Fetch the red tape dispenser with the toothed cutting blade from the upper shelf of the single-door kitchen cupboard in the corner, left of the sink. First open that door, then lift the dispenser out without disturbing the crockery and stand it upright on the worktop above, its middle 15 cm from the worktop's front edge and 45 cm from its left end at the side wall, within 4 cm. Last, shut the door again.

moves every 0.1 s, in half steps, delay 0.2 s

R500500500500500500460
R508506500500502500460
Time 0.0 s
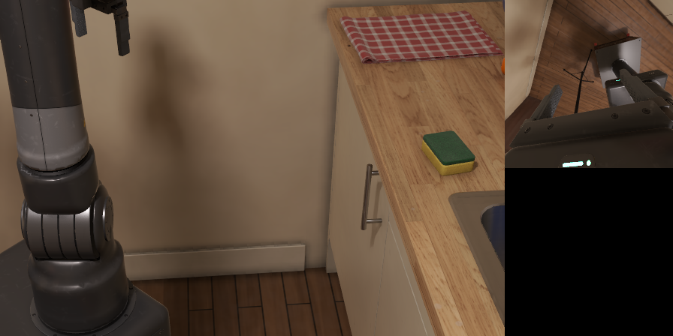C536 R430672584500600501576500435110e430589486

R522514499500506498460
R542528496501510496500
R561540496501512494500
R579552494501512494460
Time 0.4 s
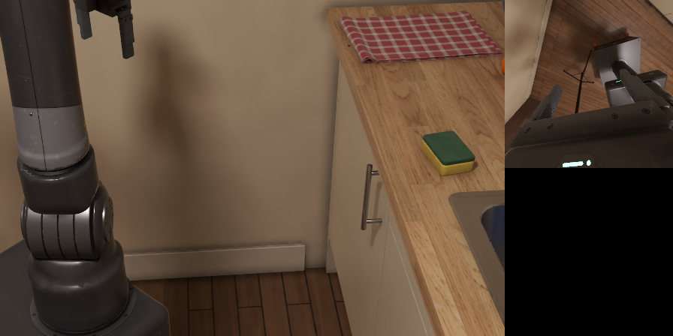C536 R433674584501600500575499433108e430589487

R589560493500514492460
R595562494500516492460
R597564493500516490460
R599566493501516487500
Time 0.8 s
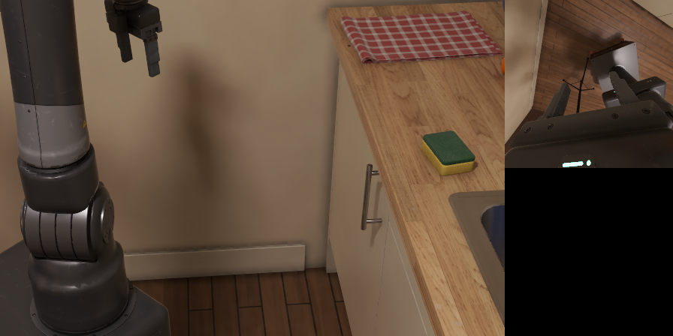C536 R447683583505600500569497427076e431589490

R597566493501516487500
R598564495501518487500
R600564495503518485500
R600566495502518483500
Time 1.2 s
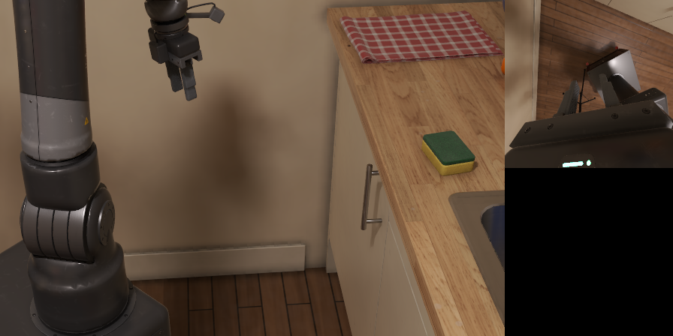C536 R470699581513599499558491419037e434590498

R598566495502518481500
R598564495503518479500
R599564493505518478500
R599564493505516476500
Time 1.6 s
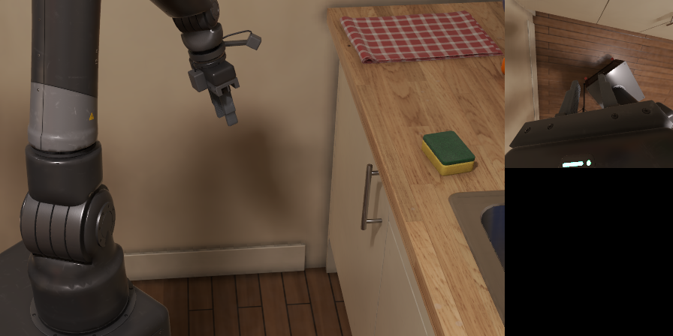C536 R491713580525597497545486412036e439593510

R600562495506516474500
R598560497508514473500
R598560495510512473500
R598560495511510471500
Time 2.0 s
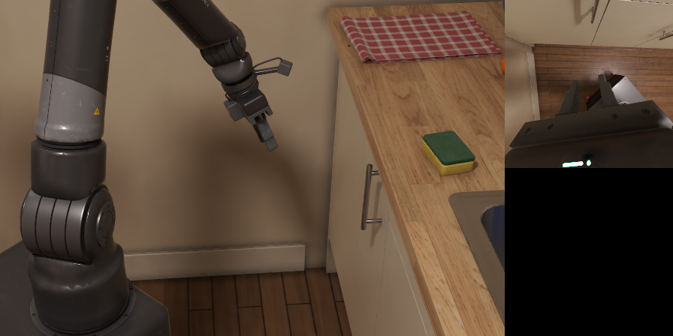C536 R511726578540591497532483407036e443599525

R597560493514508472500
R597558493516504473500
R599554493519500475500
R590548497521496475500
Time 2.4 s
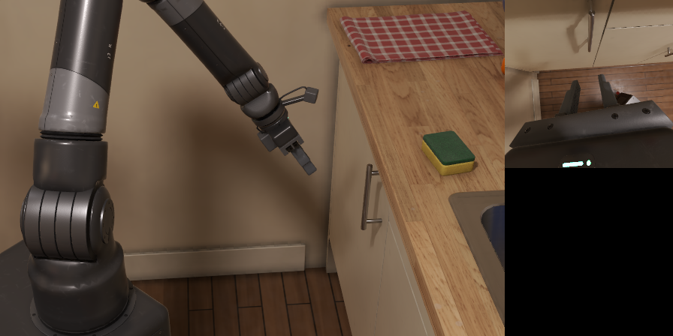C536 R532739576556583500522485404036e442611545

R582540497521494476500e463646612
R564530499520492481500e480624581
R547518499517492486500e491600556
R525510502512494489500e490568535
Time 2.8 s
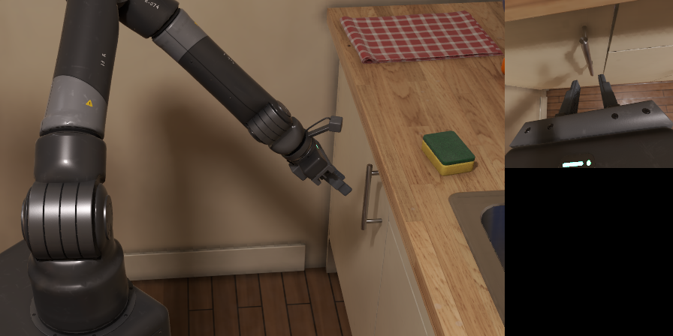C536 R549750574568572512523495403036e435637570

Re494534516
hold
hold
R502500500
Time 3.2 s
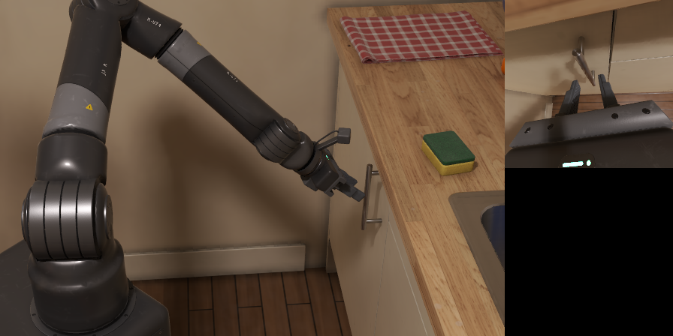C536 R554752574572567519525500403036e434651578

R509508502500502500500
R517518504500506500500
R528530506500512500500
R532536505500516500479
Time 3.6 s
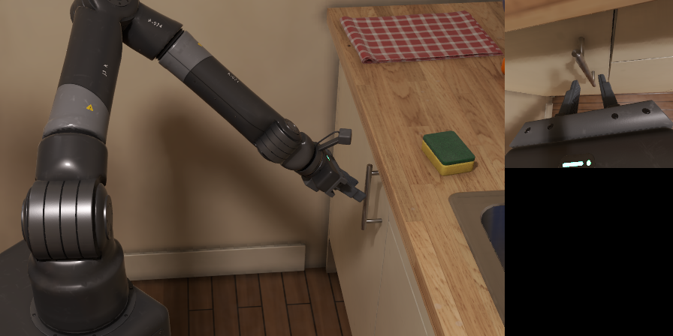C536 R555753574572567518524500403036e434652578

R530530503500514500500
R521522503500508500500
R513512501502504500500
R502504501
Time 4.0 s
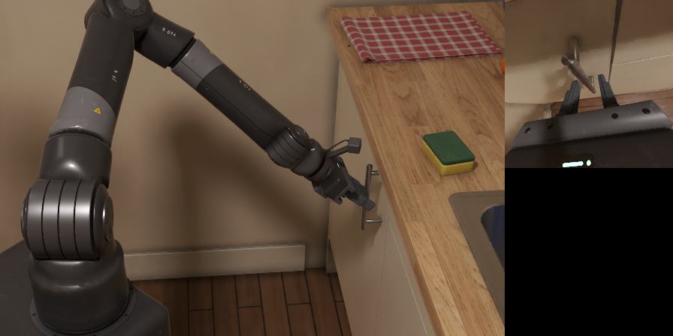C536 R561759575573567511515500401031e439657580

hold
R500498500500500500493
hold
hold
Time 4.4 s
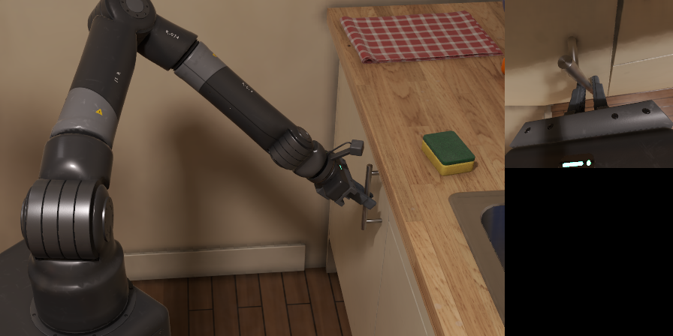C536 R562760576574567511514500401013e441659581

hold
R498500499500502500496
R485500497500504500500
R467500498500508500500
R442500497500514500500
R419500499500520500500
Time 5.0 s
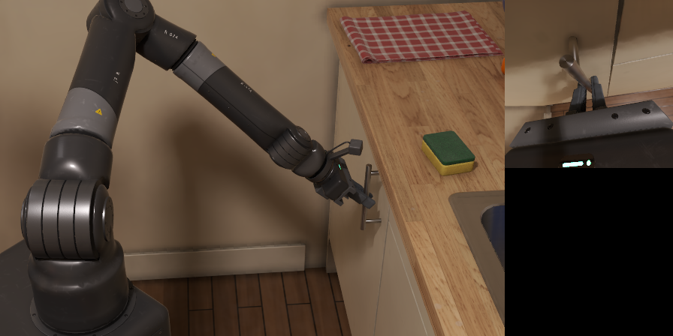C536 R561760576574567510513500401012e439659581

R400500503500522500500
R391498508500522500500
R388498512500520498500
R387498517500518498500
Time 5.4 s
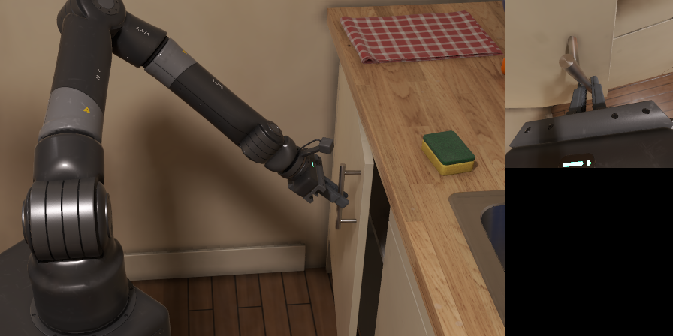C536 R548760576575567502502500400012e424657580

R388498523499514496500
R391498526499512496500e406498469
R394498531499512496500
R395498535499510496500
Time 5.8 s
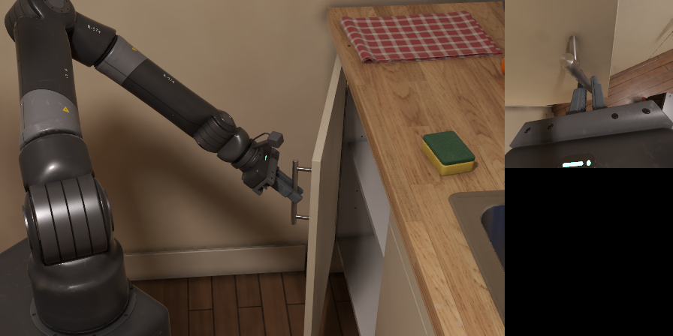C536 R522760580575565490487500401012e402657576

R397500541499508496500
R398500545499506496500
R399500551499506496500
R400500555499504496500
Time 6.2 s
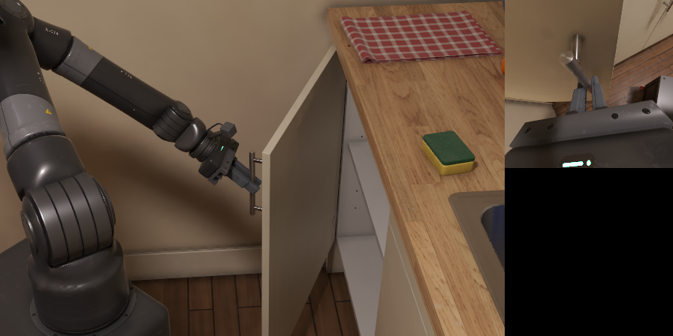C536 R500760589576563484479500402012e385657570

R403500560499502494500
R406500564499500494500
R408500569499498494500
R410500573499496494500e472524488
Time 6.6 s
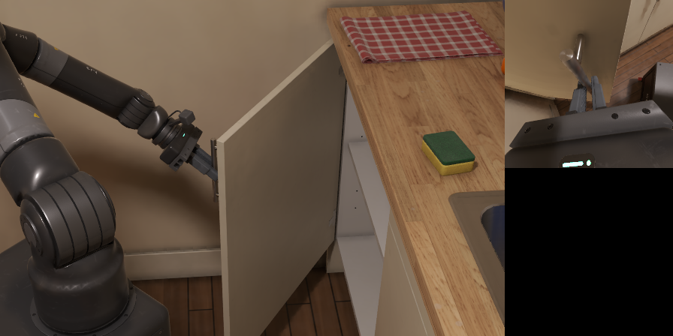C536 R482760599577561481476500403012e374660564

R412500581498490492500e475530491
R417500584500486490500
R419500591500480490500
R424500594499476488500
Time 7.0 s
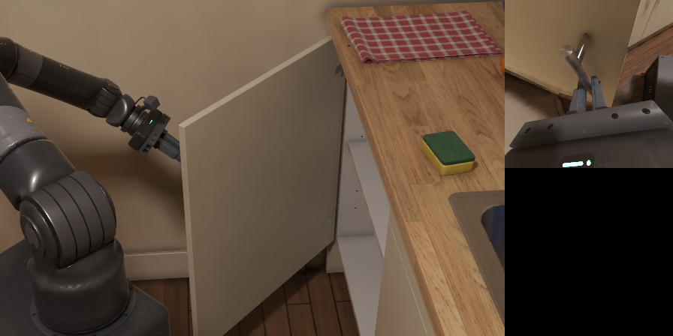C536 R461760616581556482478500402012e367665562

R427500600499472486500
R432500603499468486500
R437500608501468485500
R442500610503470485500
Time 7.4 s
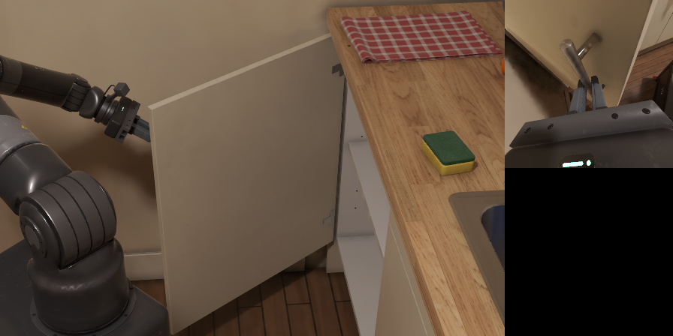C536 R446759635587549493492500400012e363675561

R445500616503470487500
R451500614501472487500
R460500606502478489500
R469500594502484491510
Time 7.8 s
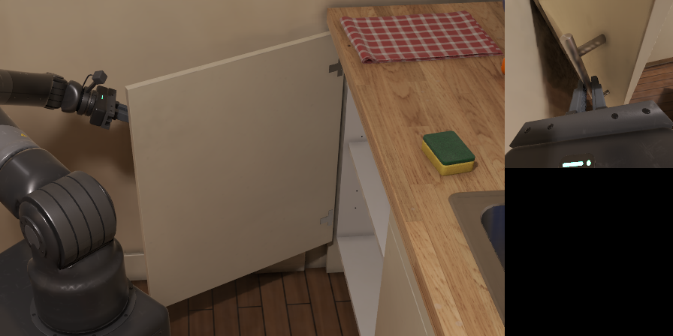C536 R434759657591539512513500401012e363688563

R478502571501488496509
R487502548501492498500
R494502526
hold
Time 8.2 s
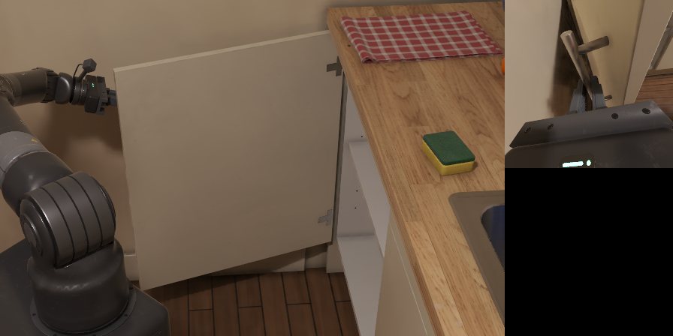C536 R427759675592533522524500403012e372699570

hold
hold
hold
hold
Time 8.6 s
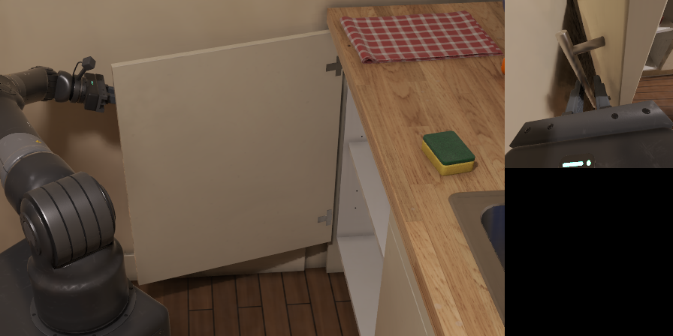C536 R426759679591533524525500403021e375701572

R485498497500500500506
R465496492
R438494482497500503500
R423494471493502506500
R418492456488502511500
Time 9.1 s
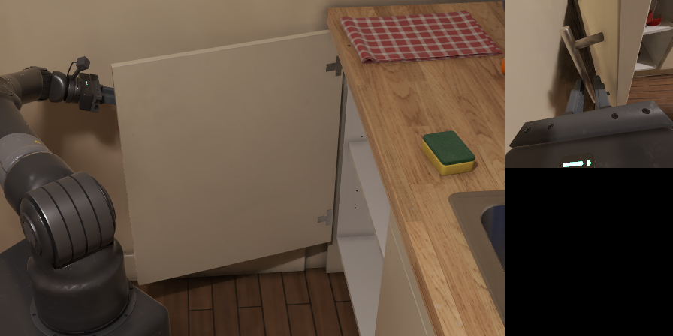C536 R423759678591533524526500403021e374701571

R430494441481504517500
R469500423474506521500
R514508410468506520500
R543512403468504520500
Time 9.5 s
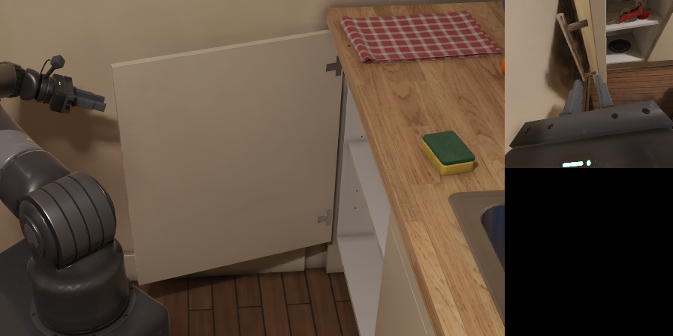C536 R407757670589541520525494403027e366694566

R557512404468502520500
R572514413471498515500
R587514424476494512500
R599516441481488509500
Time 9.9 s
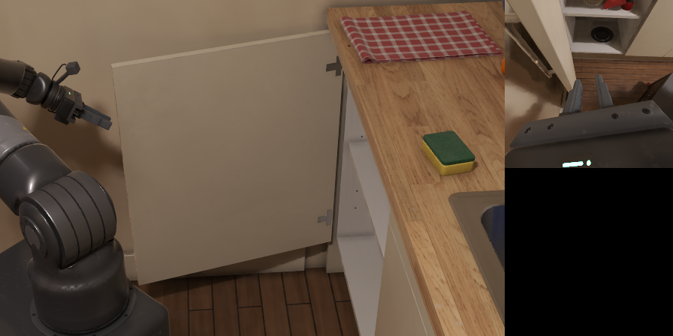C536 R415760648581558506525474407027e362675560

R609516457487484505540
R612518471490480500540
R614516479490478500540
R615516481492478500540
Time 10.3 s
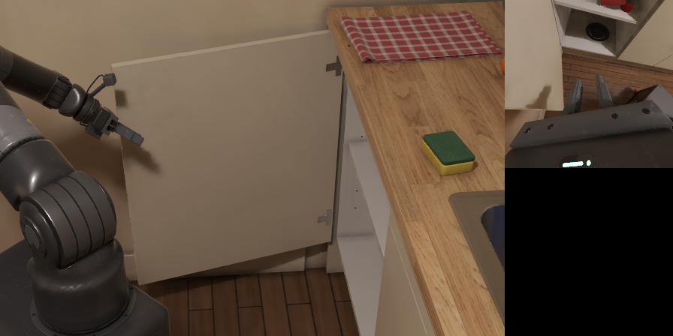C536 R436764637578563506536465413027e365663559

R613516483494476499540
R613518483493474498540
R614516485495474497540
R614516485496476499540
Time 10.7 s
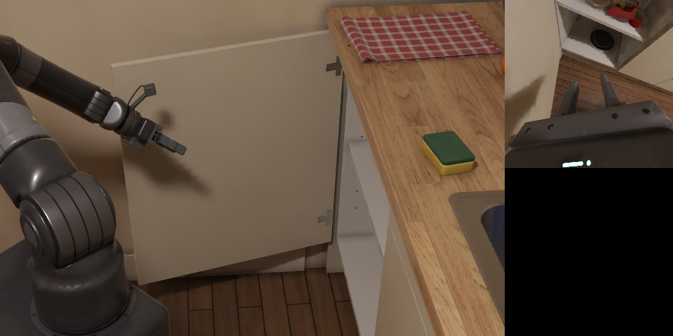C536 R460768633576563516549460423046e371662563

R612516486494474499540
R614518487493474498537
R612518488493474498500
R613518490493476498500
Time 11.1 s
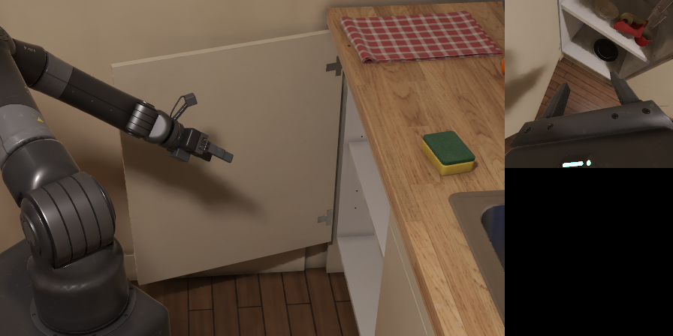C536 R483771630573563527562456435082e377668569

R615518491494476499500
R615520491491476498500
R613518490491476498500e570570535
R611518492493478498500e573574532
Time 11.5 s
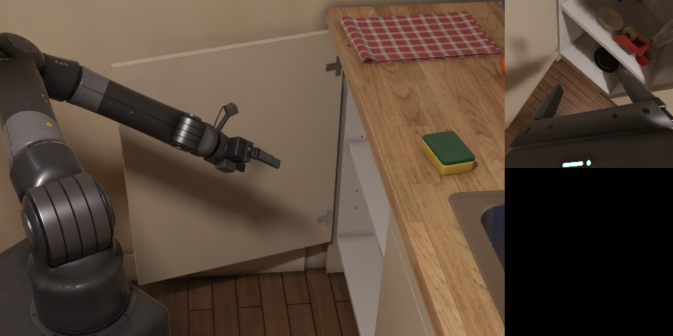C536 R507775627568564536572452450106e387680577

R613520491493478498500e585572529
R613520491493478498500e594566525
R613518491493476498500e599562519
R614518493493476496500e604560512
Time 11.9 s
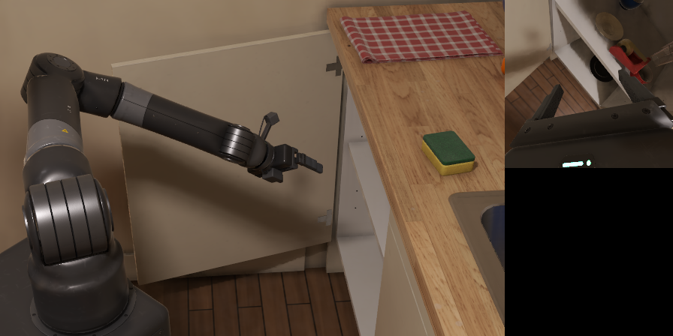C536 R531780625563566542578448465106e403694584

R613520491493478496500e609556507
R613520491495480495500e613552500
R613518491497480495500e614548493
R601516492497480495500e606542487
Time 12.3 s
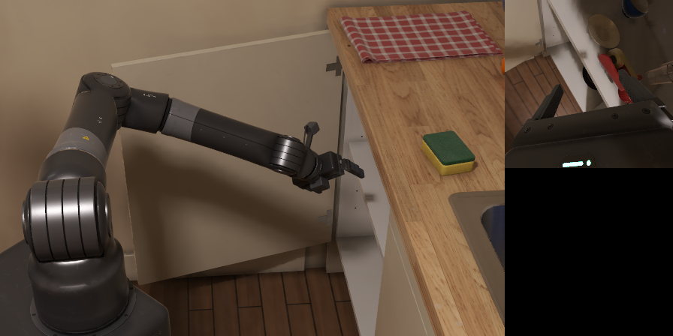C536 R554784623557567548581445481106e425706586

R587514494497482497500e593534484
R567510496497484497500
R547508497499486496500
R522504499
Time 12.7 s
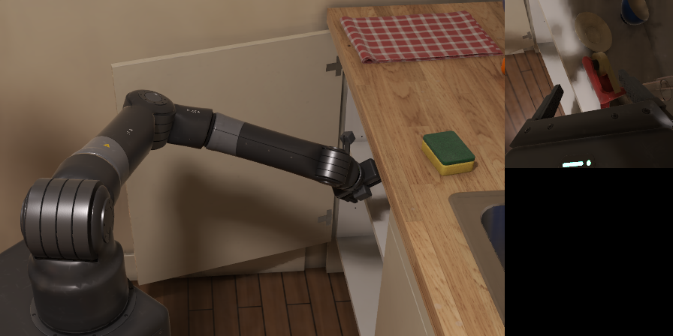C536 R572787621552567553581442492106e447715584

R508500500500498498500
hold
R500498500500500500500
hold
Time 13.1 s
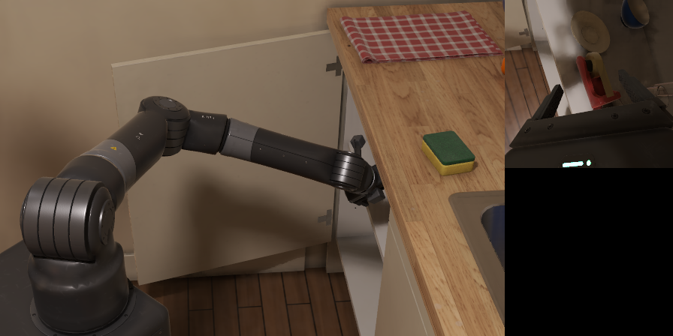C536 R579788620550566555580441498106e454717582

hold
R503500503500500502500
R513498511503500505500e519508493
R526496523506498509500e538514487
R536498529506496515500e557518480
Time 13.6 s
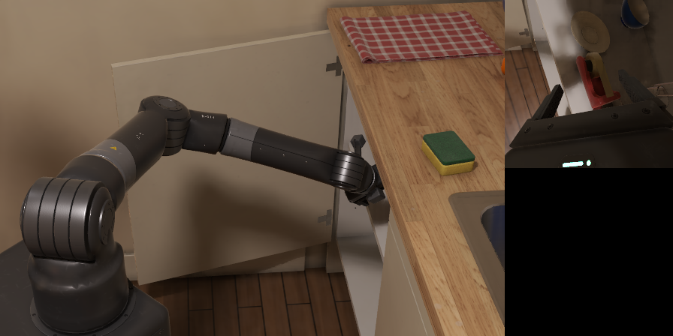C536 R579788621550567556581441498106e454717582

R540502531505496521500e574518472
R541508527504496526500e586522463
R537518518501496531500e590522456
R530530505496498534500e591524450
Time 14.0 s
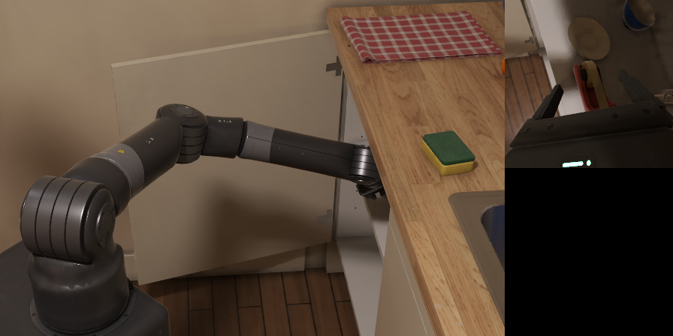C536 R586788626542569559586450498106e465720578

R519540493491500533500e585522445
R510548481489500531500e576522447
R502546475488502528500e564518450
R497542472487502524500e549516457
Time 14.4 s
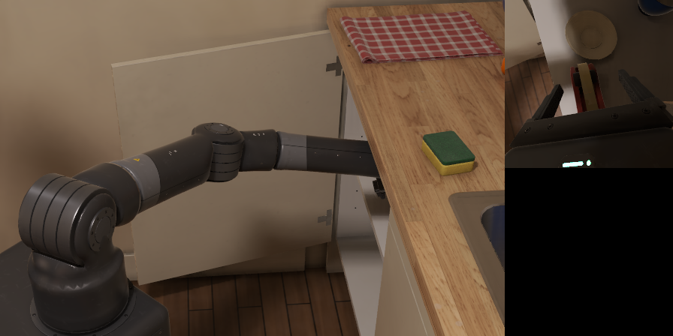C536 R592793628526577558595468499106e483725567

R495528479492502516500
R497516486494502510500
hold
R501500498500500500500
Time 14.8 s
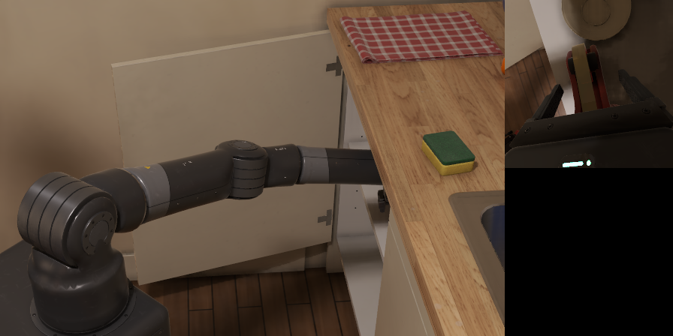C536 R592803622511585551599487500106e494728559

hold
R500500500
R500500502500500500460
R500500500500500500460
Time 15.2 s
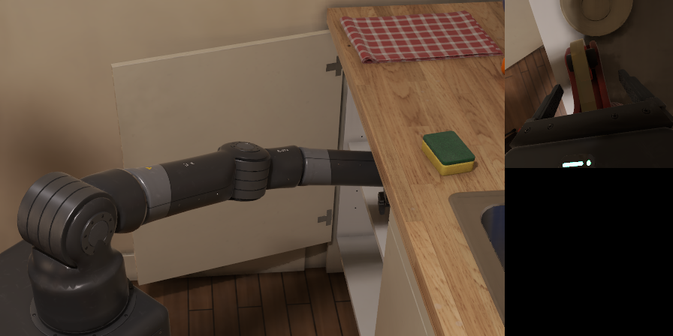C536 R592803622510586550599489500106e494728558

R500498500500500500460
R500498500500500500460
R500500500500500500460
R500500500500500500460
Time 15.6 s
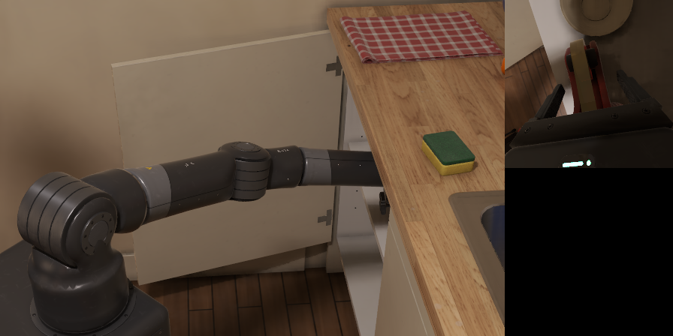C536 R592803622510586550599489500100e495728558

R500500500500500500460
R500498500500500500460
R500500500500500500460
R500498500500500500490
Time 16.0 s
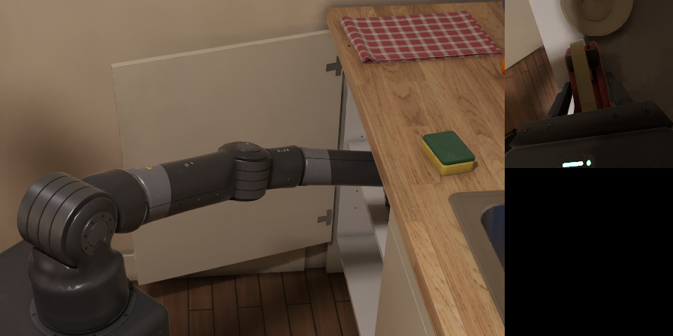C536 R592803622510586550599489500061e495728558

R498494500500500498490
R494480499501500494490
R484468500504500489500e440480551
R463464499506504484500e410466573
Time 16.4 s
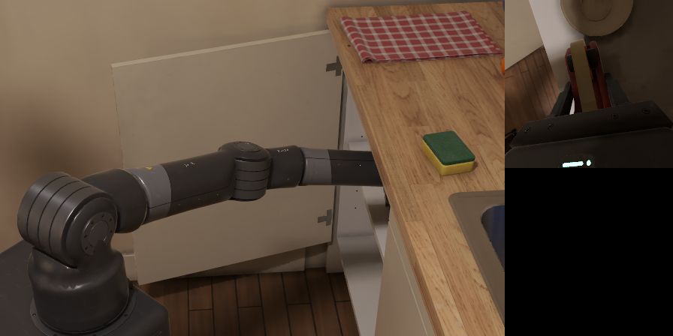C536 R591803622510586550599489500058e494728558

R438466498508506484500e385464579
R413470496510508483500e366462577
R397474492511510487500
R388476488511512493500
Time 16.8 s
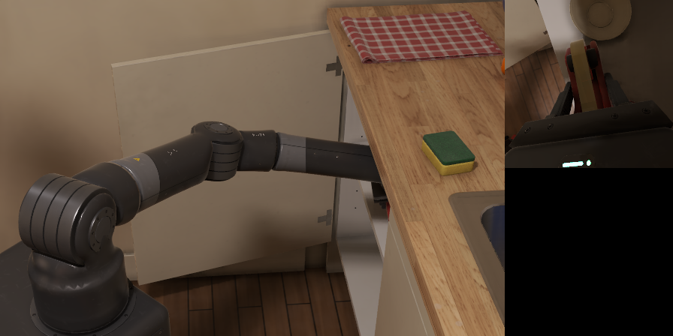C536 R584798622520583553598479497058e477723571

R388474486510510498500e371482535
R388470486510510500500e377480525
R390466485511510502500e383474518
R395452484513510503500e390462512
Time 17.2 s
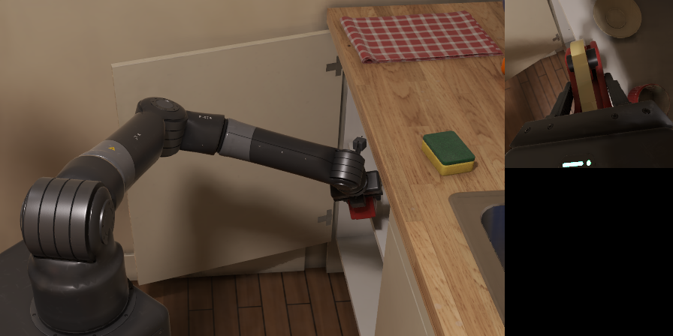C536 R565794620528578556596473489058e450717583

R408434483513510503500e401452507
R426414483511510504500e419436505
R449396483509510504500e439426504
R472384484510508506500e464420503
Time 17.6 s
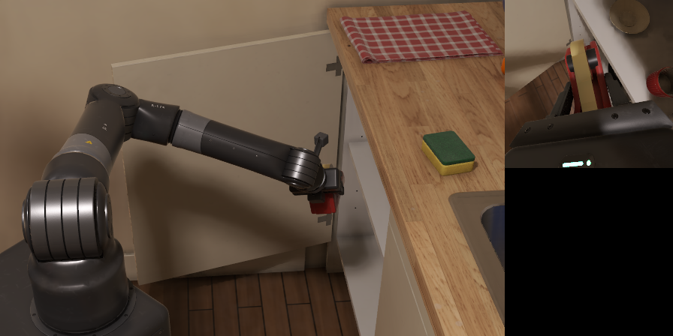C536 R543786617532573560595476480058e426711586

R487380487508506506500e482418500
R497378488507506504500e491416498
R502378489507506504500e493416496
R503376487507506504500e496418493
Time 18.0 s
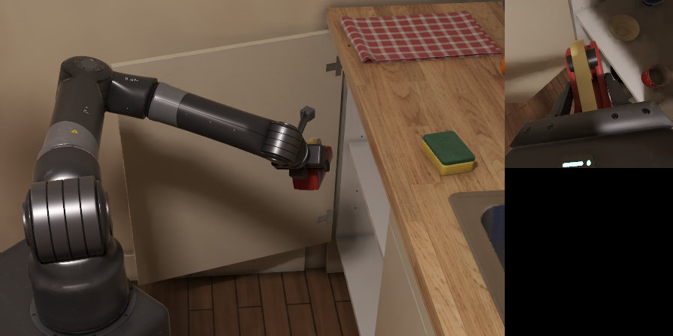C536 R533763613533571562594481472058e417695587

R503376487507506504500e495420489
R503378487507506504500e497420486
R503378487507506504500e496422484
R503378487507506504500e495424481
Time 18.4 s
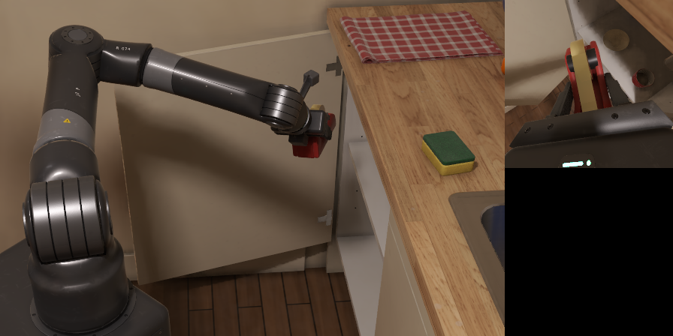C536 R533739611533570564593485468058e416678585

R508378490507506504500e501428479
R522382489507506504500e516432482
R543396490505506505500e539442484
R572418493505506505500e570458492
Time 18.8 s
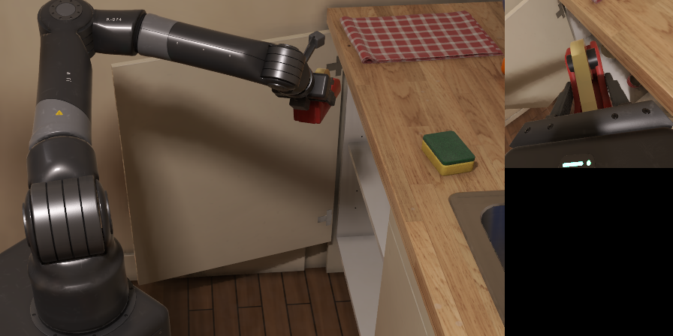C536 R534718608533569565592489463058e415663581

R594446498505504505500e594476496
R609474501505504503500e611492498
R614492504505504503500e615506497
R616502503e616514493
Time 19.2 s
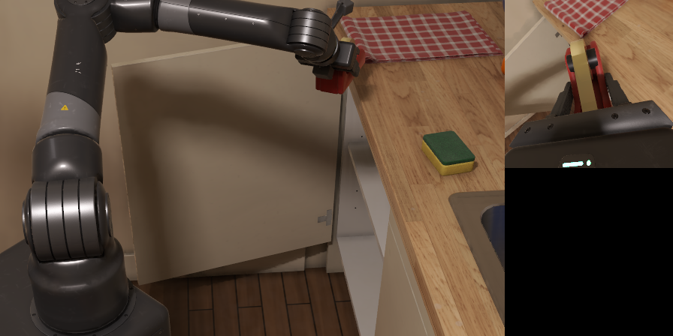C536 R545699606533568565591494459058e428654579

R616504503502502501500e615518489
R614504504502502501500e613520481
R608510503505502503500e606524479
R593518502504502501500
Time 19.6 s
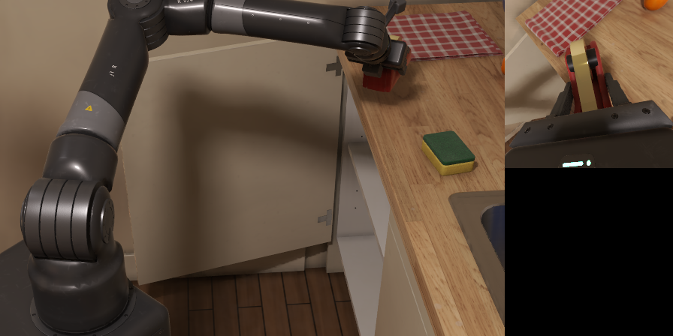C536 R572698607533568566591498458058e452656578

R570530502502502501500
R538544503
R515550501
R500540502
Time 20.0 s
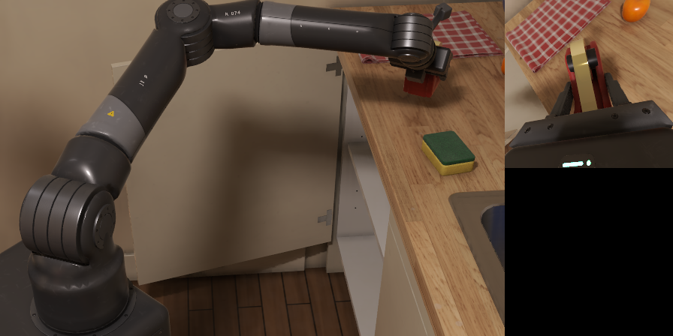C536 R591702607532568566590500456058e471661573

R500526498
R498518500e498516507
R500512500
R500506500
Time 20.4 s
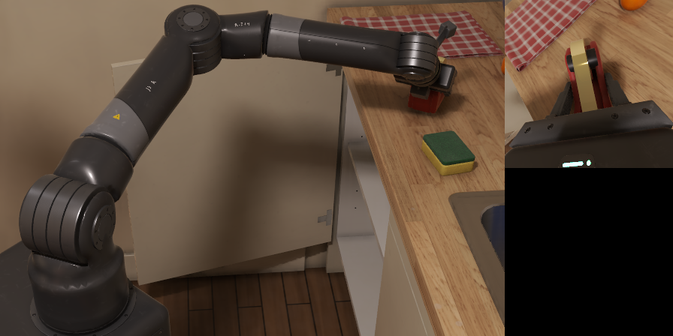C536 R593710607532567566590500456058e474665573

hold
hold
R500498500500500500500
hold
hold
hold
R500496498
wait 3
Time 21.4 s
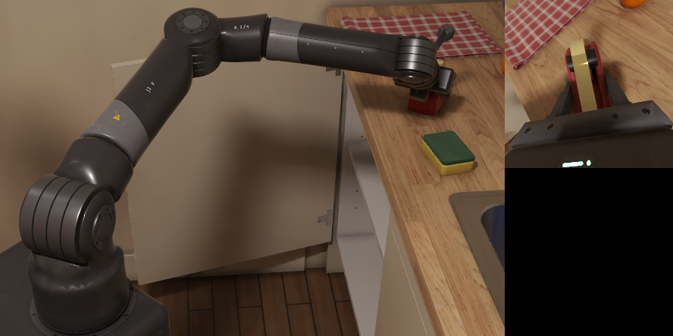C536 R593712607533567566590499456058e473667574

R500500500500500500510
hold
hold
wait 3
R500498500500500500517
